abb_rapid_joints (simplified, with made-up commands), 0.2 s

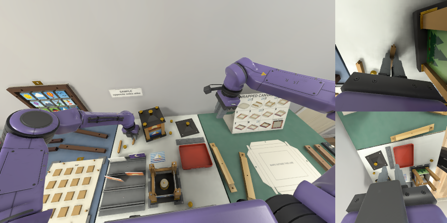R joints 143 62 47 113 79 106 -80, 449 -290 303, 0 0 -100, -100 3 0, 22. L joints 103 23 40 84 -53 -56 -130, 537 172 15, 0 0 -100, -20 -98 0, 10. Torso joints 786. Base. Camera 129 -9 700, 67 -8 -74, -11 -99 0
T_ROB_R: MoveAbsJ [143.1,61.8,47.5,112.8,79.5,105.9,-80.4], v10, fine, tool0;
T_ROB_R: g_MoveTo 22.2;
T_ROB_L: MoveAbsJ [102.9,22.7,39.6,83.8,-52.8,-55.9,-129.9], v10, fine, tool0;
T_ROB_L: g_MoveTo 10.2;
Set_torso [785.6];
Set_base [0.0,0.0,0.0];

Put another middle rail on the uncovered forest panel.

T_ROB_L: MoveAbsJ [103.2,22.9,39.7,84.2,-52.8,-56.1,-129.8], v10, fine, tool0;
T_ROB_L: g_MoveTo 0.2;
Set_base [-0.2,0.0,0.0];
